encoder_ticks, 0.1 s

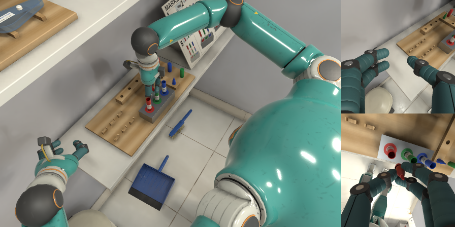R joints 130 31 -75 85 -81 99 -37, 485 47 163, 10 -11 -99, 49 -86 14, 0, tips 0 -9 145, 12 13 148, -12 2 144. L joints -8 83 56 121 -77 56 -98, 474 372 223, 70 -43 -57, -54 -84 -2, 29, tips 0 24 145, 12 -23 146, -12 -22 146. Torso joints 378. Base. Camera 64 391 790, 40 -41 -82, -73 -69 -2
3528,2403,1189,3020,1122,3174,1622,0,0,-9,145,12,13,148,-12,2,144,1956,2987,2686,3430,1177,2685,928,29,0,24,145,12,-23,146,-12,-22,146,378,0,0,2048

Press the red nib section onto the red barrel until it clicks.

3527,2400,1190,3018,1123,3173,1625,0,0,-1,142,12,-1,143,-12,1,144,1956,2987,2686,3430,1177,2685,928,29,0,24,145,12,-23,146,-12,-22,146,378,0,0,2048
